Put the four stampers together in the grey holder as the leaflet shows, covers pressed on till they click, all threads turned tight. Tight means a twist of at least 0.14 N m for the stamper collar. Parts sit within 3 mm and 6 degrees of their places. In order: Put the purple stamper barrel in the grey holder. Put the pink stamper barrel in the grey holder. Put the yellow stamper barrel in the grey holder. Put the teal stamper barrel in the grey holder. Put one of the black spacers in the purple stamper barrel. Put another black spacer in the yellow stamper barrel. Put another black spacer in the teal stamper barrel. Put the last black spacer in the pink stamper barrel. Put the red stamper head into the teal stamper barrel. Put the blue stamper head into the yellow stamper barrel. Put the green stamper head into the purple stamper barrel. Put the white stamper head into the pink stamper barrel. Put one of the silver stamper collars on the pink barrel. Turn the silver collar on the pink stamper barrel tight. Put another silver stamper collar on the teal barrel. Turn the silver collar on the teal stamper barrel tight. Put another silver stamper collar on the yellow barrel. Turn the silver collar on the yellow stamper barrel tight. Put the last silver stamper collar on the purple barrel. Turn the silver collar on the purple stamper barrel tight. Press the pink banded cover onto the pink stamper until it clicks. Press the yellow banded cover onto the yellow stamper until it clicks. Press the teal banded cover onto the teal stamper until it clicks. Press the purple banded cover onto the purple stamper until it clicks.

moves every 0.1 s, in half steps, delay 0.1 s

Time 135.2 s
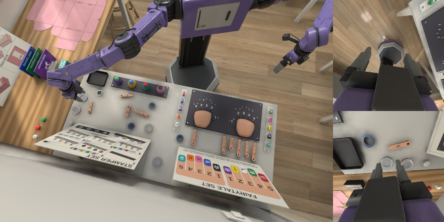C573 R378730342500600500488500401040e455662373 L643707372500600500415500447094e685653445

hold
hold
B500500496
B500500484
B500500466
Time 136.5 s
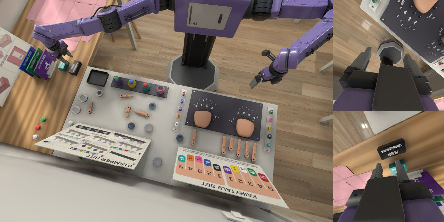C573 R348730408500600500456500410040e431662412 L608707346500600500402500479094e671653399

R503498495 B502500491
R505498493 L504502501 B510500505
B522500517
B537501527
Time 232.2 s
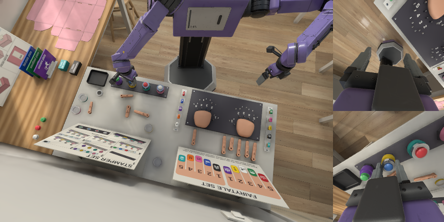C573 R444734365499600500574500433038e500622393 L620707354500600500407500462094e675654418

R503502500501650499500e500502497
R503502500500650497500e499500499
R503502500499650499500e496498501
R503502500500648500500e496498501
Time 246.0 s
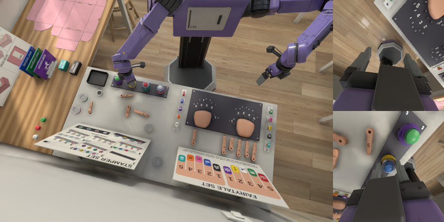C573 R445735365500600500452500588055e500623392 L620707354500600500407500462094e675654418

hold
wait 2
R499488499500476500500e490486513
R496476499500450500500e479474524
R489464494500414500500e460460537
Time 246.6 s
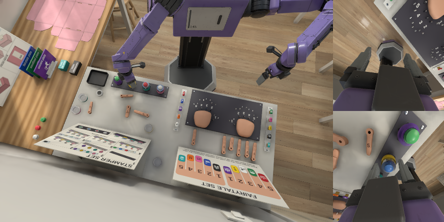C573 R444734365500600500448500585055e499622394 L620708354500600500407500462094e675654418

R477460491500386500500e455462534
R458466483500366500500e456482513
R439478473500358500500e462506484
R422492464500356500500e462528462
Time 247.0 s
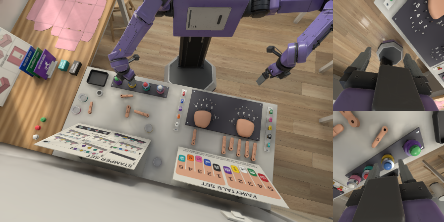C573 R442729364500600500413500549055e493617397 L620707354500600500407500462094e675654418

R412502460500354500500e458542449
R407508460500354500500e454550445
R405510459500354500500e454556445
R405510459500354500500e452560446
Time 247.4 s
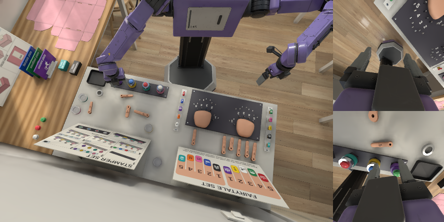C573 R429728358501600500404501473055e487622391 L620708354500600500407500462094e675654419

R404512460499354501500e452564449
R404512466497354500500e451566453
R404512477497354500500e449568460
R405514495497352500500e451564467
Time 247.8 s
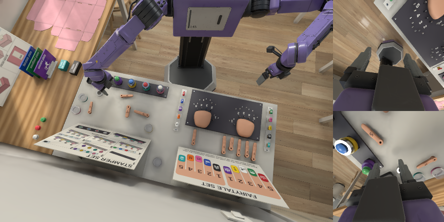C573 R412730351501600501461501408055e477635381 L620707354500600500407500462094e675654418

R411518510497352500500e449556477
R428528518499354501500e452544486
R449536517499358501500e459536490
R469540511499378501500e469522497
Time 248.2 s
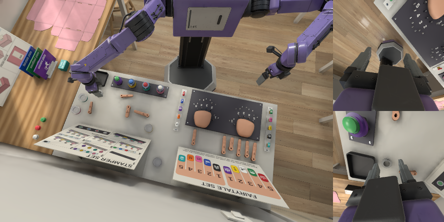C573 R399734352501600501540500408055e469643378 L620707354500600500407500462094e675654418

R486536506499402501500e475512500
R494526503500438500500
hold
hold
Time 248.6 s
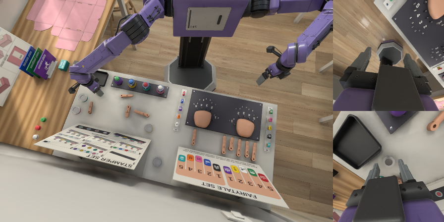C573 R396739353500600501578500438055e466644378 L620707354500600500407500462094e675654418

hold
hold
hold
R499516499
R499530499
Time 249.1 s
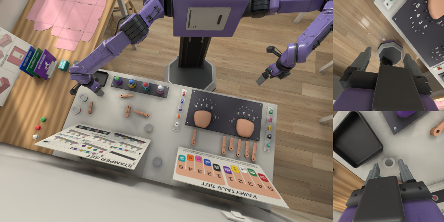C573 R396739353500600501581500442055e465644378 L620707354500600500407500462094e675654418

R499536499
R499530499
R500520500
hold
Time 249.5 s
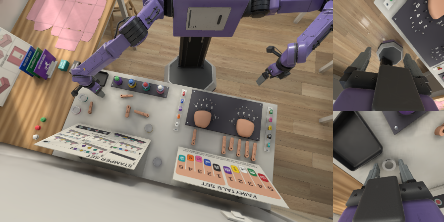C573 R396744353500600501581500442055e464648377 L620707354500600500407500462094e675654418

hold
R500500500500500500460
R500500500500500500460
R500500500500500500462
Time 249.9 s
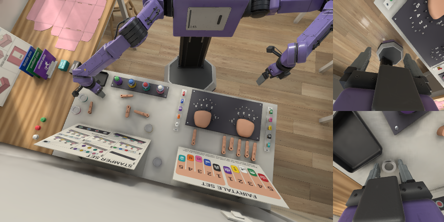C573 R396745353500600501581500442037e464648377 L620707354500600500407500462094e675654418

hold
hold
hold
R501480501500468500500e506488503
R503458503499434499500e514478506
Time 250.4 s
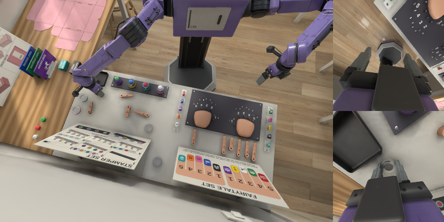C573 R396745353500600501583500444038e464648377 L620707354500600500407500462094e675654418

R511430506499398499500e530464507
R524416513499374499500e544456510
R541416524500362500500e556442517
R558426536500356500500e564434524
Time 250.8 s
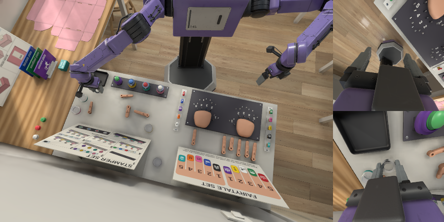C573 R399733355500600500600500502037e470641378 L620708354500600500407500462094e675654418

R579444548501354499500e563420541
R595460558501354499500
R607474566501354499500
R606484567501356499500
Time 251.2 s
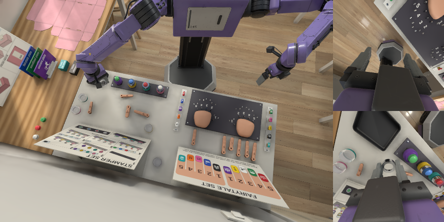C573 R412726363500600499569501573037e480627386 L620708354500600500407500462094e674654418

R585498554501366499500
R558512536501384499500
R531516517501422499500
R516512507501458499500
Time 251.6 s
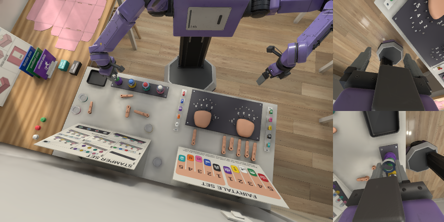C573 R423726370500600500510500599038e481617397 L620707354500600500407500462094e674654418

hold
hold
hold
hold
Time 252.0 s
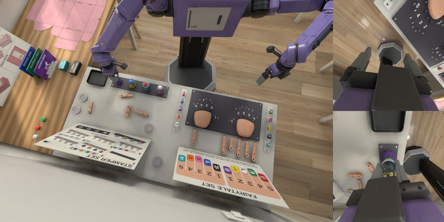C573 R424727370500600500503500600038e480617398 L620707354500600500407500462094e675654418

R499512499
R500524497
R501532499
R501532499
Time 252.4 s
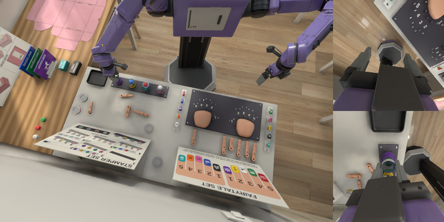C573 R424729370500600500503500600038e479618397 L620707354500600500407500462094e675654418

R500528500
R500520500
R500512500
hold
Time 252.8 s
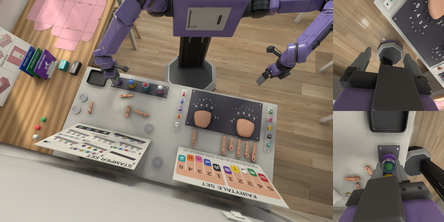C573 R424733370500600500503500600038e478619395 L620707354500600500407500462094e675654418

hold
hold
R500506500501544499500
R500506500500588500500
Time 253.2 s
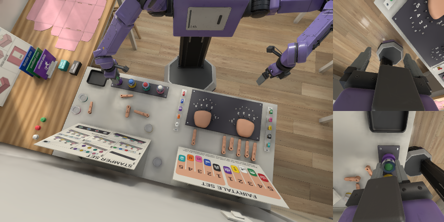C573 R424733370500600500507500600038e478619395 L620707354500600500407500462094e675654418

R500506500500626500500
R500506500500642500500
R500502500500646500500
R500502500500646500500
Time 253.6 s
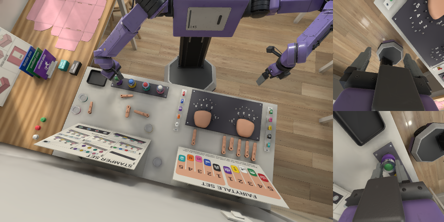C573 R424734370501600500571499571038e486626388 L620708354500600500407500462094e675654418

R500502500501646501500
R500502500501646501500
R500500500501646501500
R501502501501648501500e531542478
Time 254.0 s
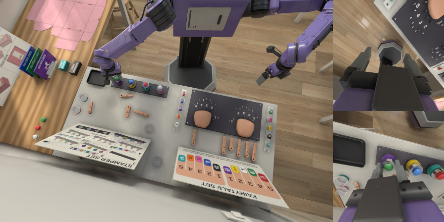C573 R424734370500600500600500498038e494635381 L620707354500600500407500462094e675654418

R501502501501648501500e517522489
R503502500500648500500e507508496
R501502501500646500500e499500499
R503502500500646500500e499502499
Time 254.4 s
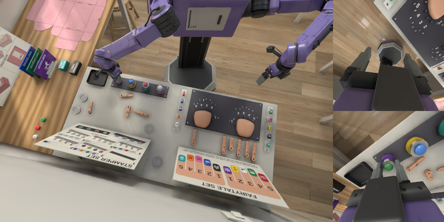C573 R424734370500600500568500427038e496637380 L620707354500600500407500462094e675654418

R503500500501646499500e500504497
R503500500501648499500e499504499
R501502499501648499500e499502499
R501502499500646500500e496498501
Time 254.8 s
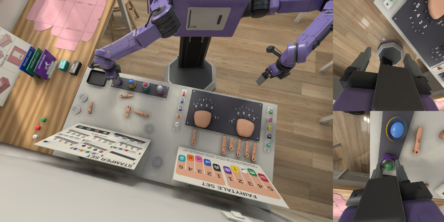C573 R424734370500600500504500400038e496638380 L620708354500600500407500462094e675654418

R501502499500646500500e497500500
R501502499500646500500e501502499
R501502499500648500500e499502499
R501502499500648500500e499502499
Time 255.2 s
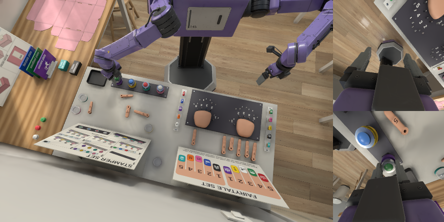C573 R424734370500600500431500427038e496638380 L620707354500600500407500462094e675654418

R501502499500648500500e496496501
R501502499499646499500e497498500
R501502499499646499500e499500499
R501502499499646499500e499502499
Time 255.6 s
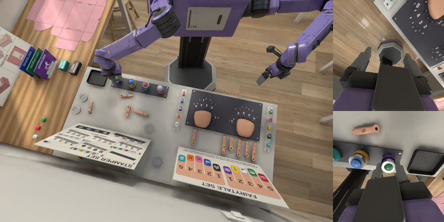C573 R424734370500600500400500509038e496638379 L620707354500600500407500462094e675654418

R501502499500646500500e500502500
R501502499500648500500e497496503
R501500499500648500500e501504499
R501502499500648500500
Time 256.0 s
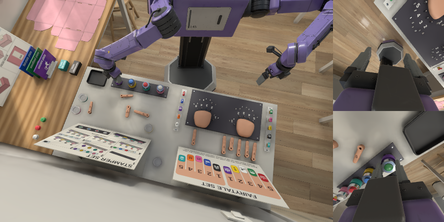C573 R424734370500600500438499578038e497638379 L620707354500600500407500462094e675654418

R500500500500646500500
R501500499500640500500e523548480
R501500499500610500500
R501502499500574500510
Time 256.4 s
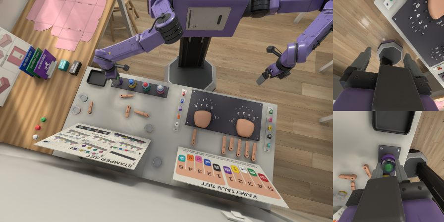C573 R424734370500600501509499600038e500645377 L620707354500600500407500462094e675653418

R500502500499538499509
hold
hold
R500500500500494500500
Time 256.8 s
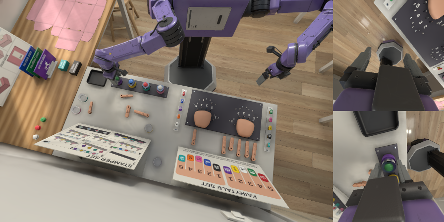C573 R424734370501600500525500597047e501647376 L620708354500600500407500462094e675653418

R500498500500456500500
R500498500500412500500
R500498500500376500500
R499500501500360500500e469442525
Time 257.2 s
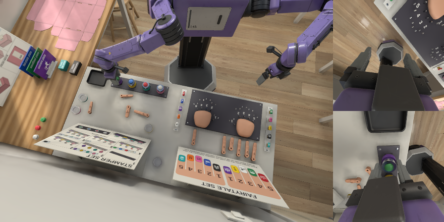C573 R424734370500600500489500599047e499643377 L620708354500600500407500462094e675653418

R500500500500354500500
R500500500500354500500
R500498500500354500500e457440534
R500498500499354499500
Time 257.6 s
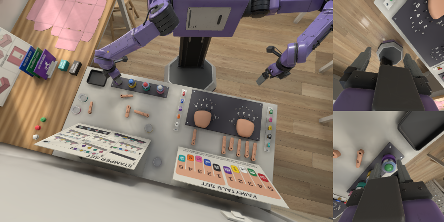C573 R424734370500600501422500562047e493634382 L620707354500600500407500462094e675654418

R500498500499352499500
R500500500499352499500e446446542
R501500499500352500500e456460535
R501500499500354500500e473474524
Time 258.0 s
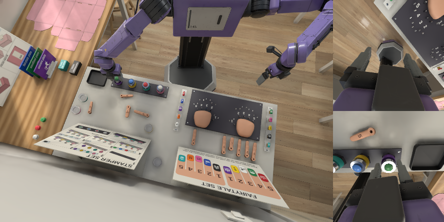C573 R424734370501600500401501486047e485625388 L620707354500600500407500462094e675654418

R500498500500354500500e489488511
R500498500500354500500e496496504
R500500500500354500500e497498503
R500500500500352500500e497498503
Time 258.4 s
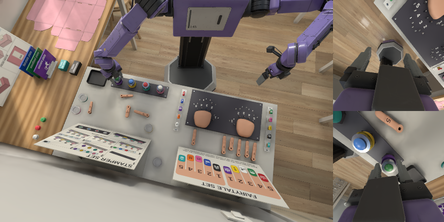C573 R424734370500600500441500419047e483623390 L620708354500600500407500462094e675654418

R500500500500352500500e497498503
R500500500499352499500e501500499
R500500500499354499500e503502497
R500500500499354499500e503502497
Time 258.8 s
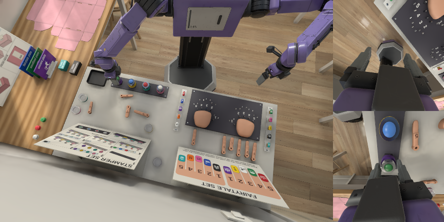C573 R424734370500600500518500402047e483623390 L620707354500600500407500462094e675654418

R500500500500354500500e501500499
R500500500500352500500e499498501
R500500500500352500500e499498501
R500500500499352499500e497498503
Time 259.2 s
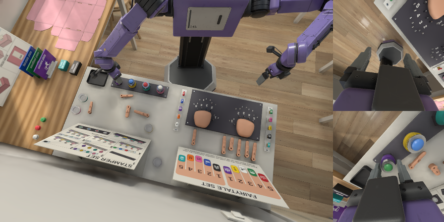C573 R424734370500600500583500444047e483623390 L620707354500600500407500462094e675654418

R500498500499352499500e497498503
R500498500499354499500e503502500
R499498501500354500500e504502499
R499500501500354500500e503502497
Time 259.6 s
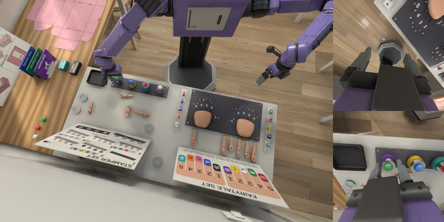C573 R424734370500600500598500521047e483623390 L620708354500600500407500462094e675654418

R499500501500352500500e490492507
R500500500500352500500
R500500500499352499500
R500500500499360499500
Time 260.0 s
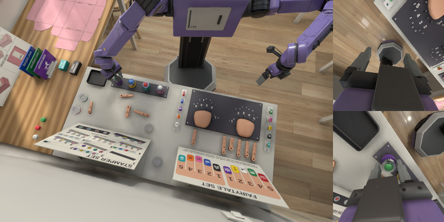C573 R424734370500600500552500585047e480621392 L620708354500600500407500462094e675654418

R500500500500398500500
R500500500500442500500
hold
hold
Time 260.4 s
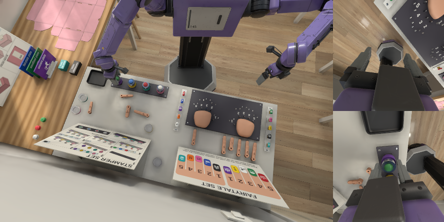C573 R424734370500600500510500599047e474618397 L620707354500600500407500462094e675654418

R500498500500498500500
hold
hold
R500500500500500500460
R500500500500500500460
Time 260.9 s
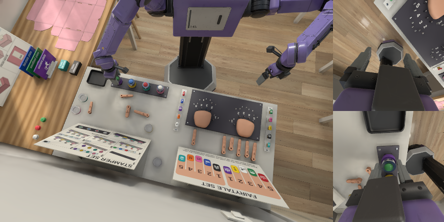C573 R424734370500600500509500600044e474618397 L620707354500600500407500462094e675654418

R500500500500500500490
R500500500500500500490
R500500500500524500490
R500500500500566500500
R500500500500608500500
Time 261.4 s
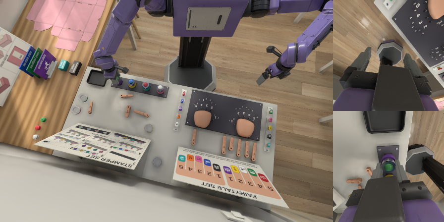C573 R424734370500600500511500599038e475618397 L620707354500600500407500462094e675654418

R500500500501632501500
R500502500501642501500
R500502500501644501500
R500502500501644501500
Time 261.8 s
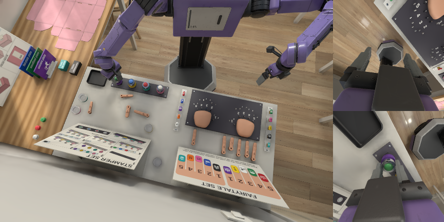C573 R424734370500600500575500566038e485625388 L620708354500600500407500462094e675654418

R500502500501644501500
R500502500501644501500
R501502501501644501500
R501502501500644500500e537550472
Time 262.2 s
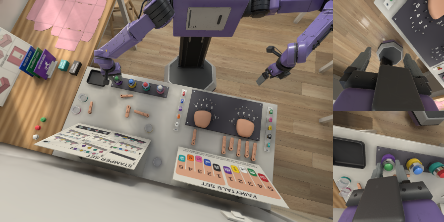C573 R424734370500600500600500493038e493634382 L620707354500600500407500462094e675654418

R501502501500646500500e521528485
R501502501500646500500e510516493
R503502500500646500500e503506497
R503502500501646499500e501502499
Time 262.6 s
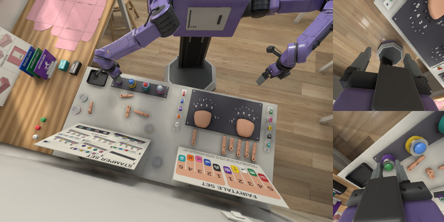C573 R424734370500600500565500424038e496638380 L620708354500600500407500462094e675654418

R501502499501644499500e500502497
R501502499501644499500e500504497
R501502499500644500500e499502499
R501502499500646500500e499498501
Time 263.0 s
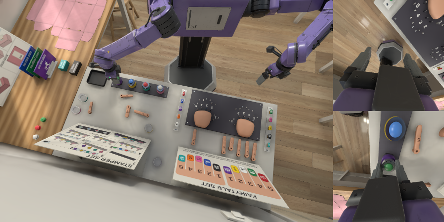C573 R424734370500600500491500400038e496638379 L620707354500600500407500462094e675654418

R501502499500646500500e497496503
R501502499500646500500e499498501
R501502499500646500500e499502499
R501502499500646500500e499500499
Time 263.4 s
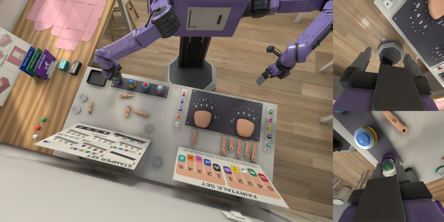C573 R424734370500600500422500437038e496638380 L620707354500600500407500462094e675654418

R501502499499644499500e496498501
R501502499499644499500e494496503
R501502499499644499500e496498501
R501502499500646500500e499502499
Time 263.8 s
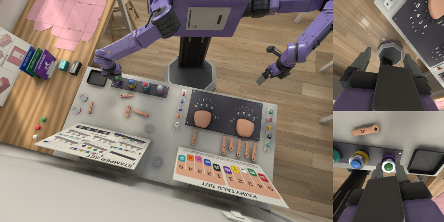C573 R424734370500600500401500511038e496638380 L620708354500600500407500462094e675654418

R501502499500646500500e500502497
R501502499500646500500e499502499
R501502499499646499500e503512494
R500502500499646499500
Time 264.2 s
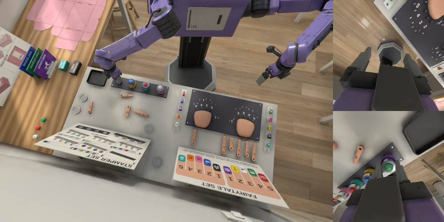C573 R424734370499600501439499579038e497639379 L620707354500600500407500462094e675654418

R500502500499646499500e521544482
R501502499500626500500
R501502499500590500500
R501502499500552500510
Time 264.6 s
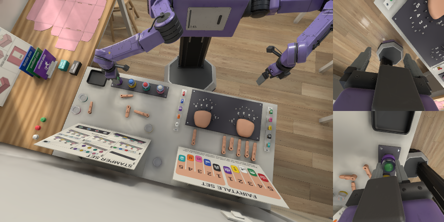C573 R424734370500600500502500600038e499644377 L620707354500600500407500462094e675654418

R500502500500524500509
hold
hold
R500500500500476500500
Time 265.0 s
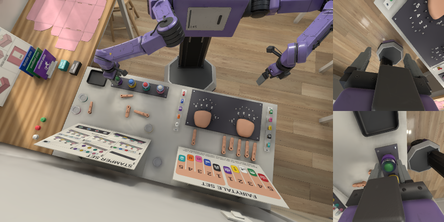C573 R424735370500600500525500597047e501647376 L620707354500600500407500462094e675654418

R500500500500432500500
R500500500499390499500e474452517
R500498500499364499500
R499498501499356499500e462436527
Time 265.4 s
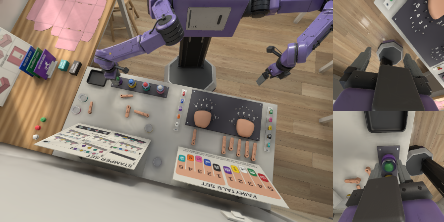C573 R424735370500600500498500600047e499644377 L620708354500600500407500462094e675654418

R500498500500352500500
R500500500500352500500e457438534
R500500500500350500500
R500500500500350500500e448440541
